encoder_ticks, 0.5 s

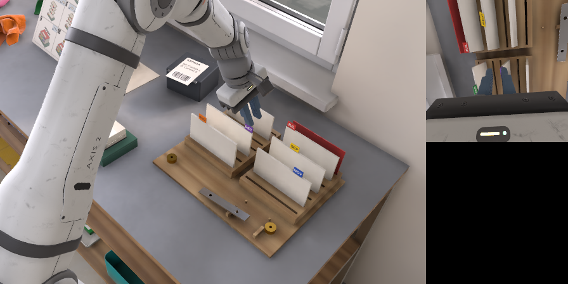R joints -6 36 97 -27 35 -50, 675 6 165, 26 -23 -94, -93 20 -31, 16. Torso joints 480. Camera -30 -309 826, 62 36 -70, 56 -83 6
1981,2458,3157,1746,2452,1477,16,480

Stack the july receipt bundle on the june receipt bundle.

2129,2590,2882,2002,2672,1094,16,480
